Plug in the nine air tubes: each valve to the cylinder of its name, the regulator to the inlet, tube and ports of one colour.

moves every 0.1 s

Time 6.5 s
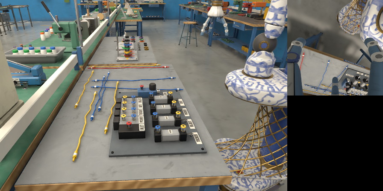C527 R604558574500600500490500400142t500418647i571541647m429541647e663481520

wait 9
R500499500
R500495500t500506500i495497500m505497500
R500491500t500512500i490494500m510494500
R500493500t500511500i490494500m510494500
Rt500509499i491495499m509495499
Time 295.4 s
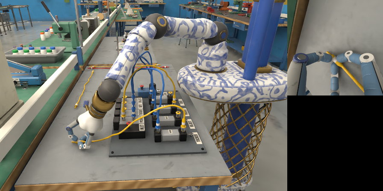C527 R434627405447585502585553497012t500484632i512506633m488505633e509533460

Rt500505497i494498495m506498495
Rt500505498m507497495
R500500500t500501500i496499497m505499497
R500496500i495499497m506499497
R500492500t500500501i494498496m507498496
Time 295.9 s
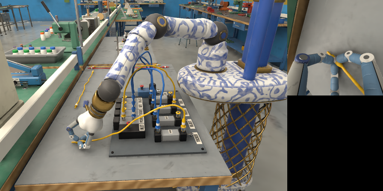C527 R434627405447585502585553497009t500488630i512505632m488505632e509533460

R500488501t500501501i493498496
R500486500t500502500i492498495m508498495
R500483500
R500483500i491498495m509498495e499492504
R500488500
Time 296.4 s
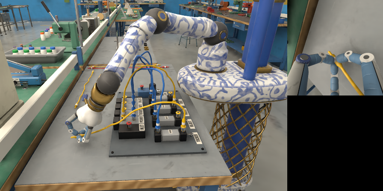C527 R434620405447585502585553497008t500489630i512505632m489505632e509528462

R500495500
hold
hold
hold
Ri491499494m510499494
R500495500
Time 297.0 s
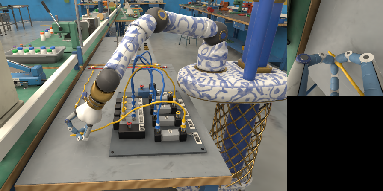C527 R434618405447585502585553497008t500489630i512505632m489505632e509528462

R500486500
R503475500i491499495m509499494
R507467500501501500500
R512460500502503497500
R518455499503506494500m510499494
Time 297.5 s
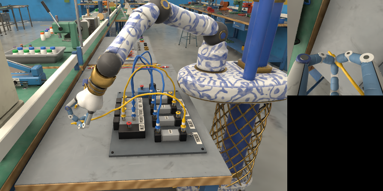C527 R438603405449586504586551495008t500489630i512506632m489505632e511519463

R522449499504509491500t500499500
R526445499505511489500
R529443499506512486500
R530444500505513483500t500500501i490499494
R531444501503512481500t500502499i492497495m507497495
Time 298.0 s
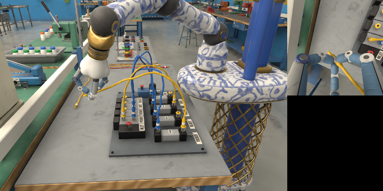C527 R452575405473594518593531480009t500488631i512506632m489505632e517512459

R532446503499510481500
R534446507495509481500
R535448512492509481500m508498495
R530455525491508478500e493484527
R521467542492507475500e484489540
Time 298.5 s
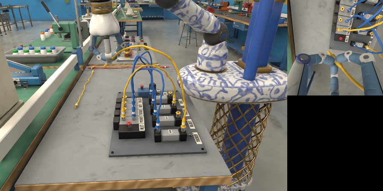C527 R470550411509599508594495465007t500490629i512505632m488504632e519506463

R509484555491505474500
R498502561489504476500
R492520558487503478500t500500501
R488536550487502479500i492498495m509498495
R487549537487501481500m509498494
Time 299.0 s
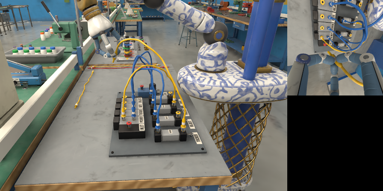C527 R469557438545588486582453467007t500490629i512505632m488504632e508507491

R487558524487501484500
R491561515489500487500
R496559508492498489500m509499494
R505553500496497491500
R514544493500497492500
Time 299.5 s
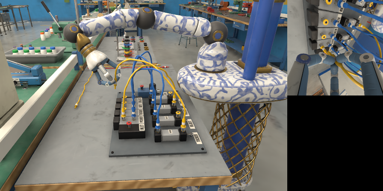C527 R468586443563573475570432477007t500490629i512505632m489505632e499530497

R519534491501497494500
R518527491
R514522493500500499500i491499495m510499494
R508519497
R502513499i491499494
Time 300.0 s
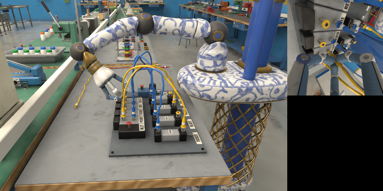C527 R475599439567570477567429478007t500490630i512505632m489505632e498536498

R500506500
hold
Rt500499501
hold
R500503501i491498494
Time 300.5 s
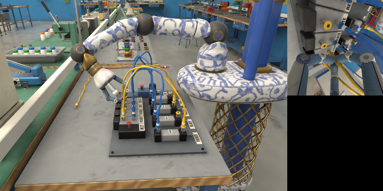C527 R475600439567570477567429478008t500489630i512505632m489505632e498537498

R499508503e498509502
R498511503499500500500
R499510502
R501508499
R503506497
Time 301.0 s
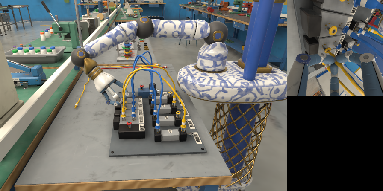C527 R475605440567570476567429479008t500489630i512505632m489505632e498540498

R503504497
R501504499
hold
hold
R500501500m510500494
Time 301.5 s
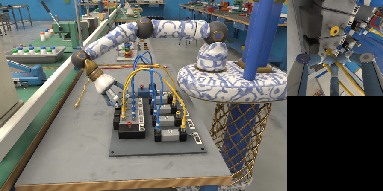C527 R475606439567570476567429479008t500489630i512506632m489505632e498541498

hold
hold
R500501500502498505500
R500501500503495510500
R501500500503493513500t500502499i492496495m507496495
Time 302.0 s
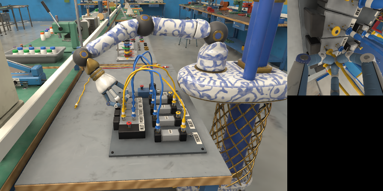C527 R475607439561577481574436480008t500489630i512506632m489506632e498538498

R501500500503491514500
R500500500503489514500
R500500500503488514500m508498495
R500500500502487513500
R501500500501486513500t500501500i491497496m509497495
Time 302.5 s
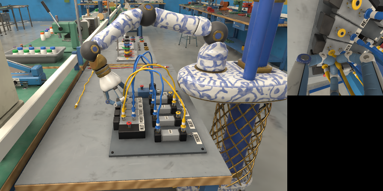C527 R475607440543590496590457494007t500491629i512505632m488504632e500527498

R501500500500484514500
R501500500499483514500t500501500
R502500500498482514500t500502499i492497495m511498495
R502500500497481514500
R502500500497480514500i492496495
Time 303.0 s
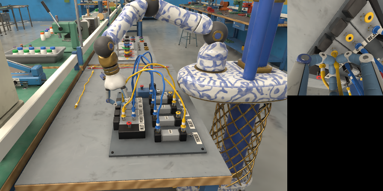C527 R474607440520598504595480524007t500491630i511505632m487501633e503517499

R502500500496479514500
R501501500495479513500t500502499
R501501501494480511500e506489515
R500500500496487507500
R500500500498495503500
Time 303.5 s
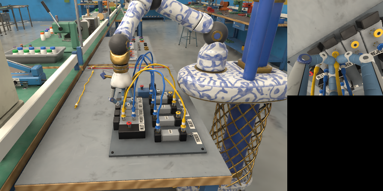C527 R474607439500600501585499553006t500492630i510506632m487500633e507510504

hold
hold
R498501500t500502499i490494493m513500493
R496501500t500505497i487492490m516498490
Ri487491490
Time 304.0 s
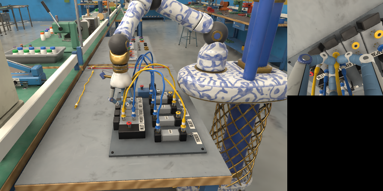C527 R473607440500600500585500552004t500493629i510507632m489499632e507510504

Ri487490489
R499502500
R500503500i487489489m515500491
R500505500i488489490
R500506499
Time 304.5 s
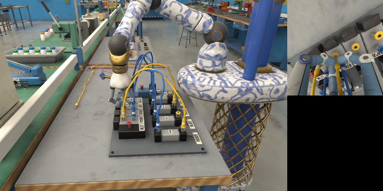C527 R473608440500600500585500552003t500494629i510506632m489499631e506510504

R500505499m514500492
Ri487490489
Rm514501493
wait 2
R500502498t500505496i484488485m517500490
R500502497t500511492i478485477m523496482
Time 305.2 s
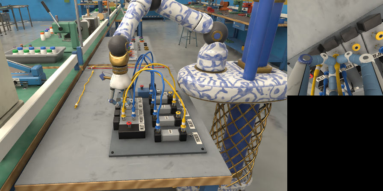C527 R473609440500600501585500552003t500494628i510506632m489499631e506511504

R501503497t500512491i477484475m525495480
R501505497t500512491i476483475
R501506497i476482474m525495481
R501507497t500512491i477483476m525493479
R502507499t500513490i478489480
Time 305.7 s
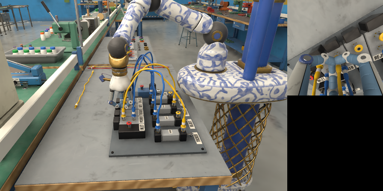C527 R473610439500600500585500552000t500495629i508502630m491498630e506511503

R502507500m525493479
R502507499t500501504i502503503m506504503
R503507499t500501500i494499498m509502497
Rt500509493i485494488m518497487
R502504500t500516485i476489476m526491474
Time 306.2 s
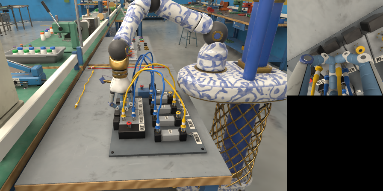C527 R473612439500600500585500552000t500495631i508502631m491499632e505512503

R502502500t500515488i477490479m525492477
Rt500515487i477489478m526491476
Ri476489477
R500500500t500516486
hold
R501500500
Rm526491476
hold
Rt500515487i477489478
Rt500508491i484493485m519495484
Rt500494499i498501496m503504496
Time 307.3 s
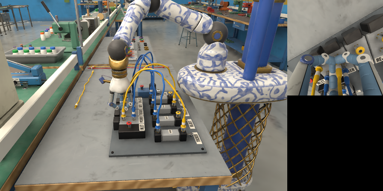C527 R472612439500600500585500552000t500495631i508502631m491499631e505513503

Rt500485502i509508501m492511501
Rt500485503i511509502m491512502
Rt500489503i510508503m490509503
Rm494506501
Rm498502500
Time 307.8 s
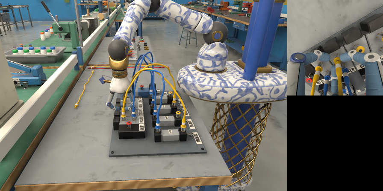C527 R473612439500600500585500552026t500479633i518510633m481510633e505513503

hold
Ri499500500
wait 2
R504491502
R508484503t500503500i498498500m503499500
R507486503t500505500i496497500m504497500
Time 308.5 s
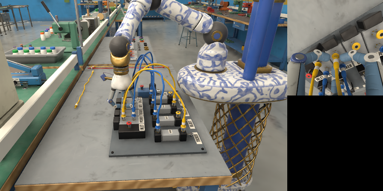C527 R475609440500600500585500552024t500480633i517510633m482511633e506510504

Rt500505500i496497500m504497500
Rt500504500i495497500m504497500
Rt500504500i495497500m505498500
Rt500504500i495498500m505498500
Rt500505500i495497500m505498500
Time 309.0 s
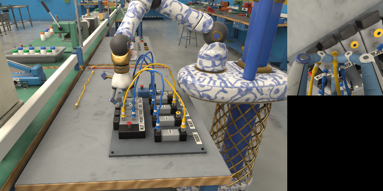C527 R475608440500600500585499552010t500487633i511506633m488507633e507509504

Rt500505500i499500500m505497500
Rt500505496i492495494m507495494
Rt500515486i478487478m521488479
Rt500523476i470482461m529483462
Rt500521481i473485470m526485471
